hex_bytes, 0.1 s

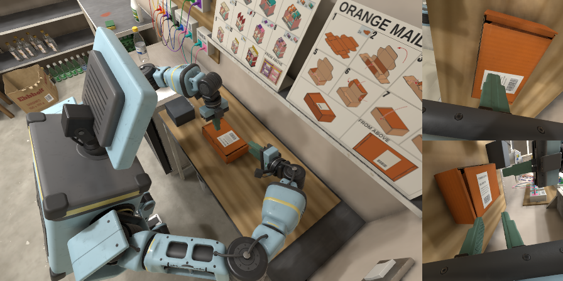R 158 697 437, -51 35 79, -19 -94 29, 30. L 20 702 547, 14 97 -19, 83 -1 56, 0. Base. Camera 1713, -1 83 56, 100 1 0

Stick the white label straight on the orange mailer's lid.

800800800800800800BB48197FA880800800800FFB800800800
